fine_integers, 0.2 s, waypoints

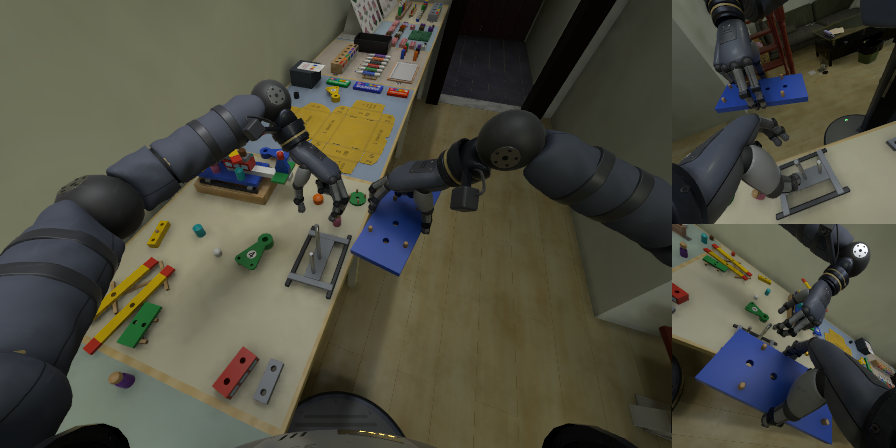R 460 -121 222, -1 0 -100, 52 85 0, 91, tips 15 -6 124, 23 99 125, 7 100 125, -10 43 56, -22 42 51. L 503 38 192, -33 9 -94, 27 96 0, 53, tips 15 -13 124, 24 -81 125, 6 -81 126, -10 -40 67, -22 -39 60. Base. Head 0 52. Camera 126 -1 621, 62 0 -78, 0 -100 0
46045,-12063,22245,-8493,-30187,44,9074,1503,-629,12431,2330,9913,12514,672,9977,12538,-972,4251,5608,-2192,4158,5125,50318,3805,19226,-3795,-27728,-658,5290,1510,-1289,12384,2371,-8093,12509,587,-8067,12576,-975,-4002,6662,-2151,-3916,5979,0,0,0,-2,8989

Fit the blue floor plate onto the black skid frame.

45958,-12091,22371,-8475,-30117,8,7576,1603,2171,12631,2230,8013,12714,668,8784,12557,-979,4267,5579,-2137,4090,5151,50230,3863,18107,-4163,-27652,-704,5306,1524,-1257,12387,2376,-8111,12510,584,-8086,12580,-979,-4000,6670,-2132,-3918,5989,0,0,-8,-18,8959
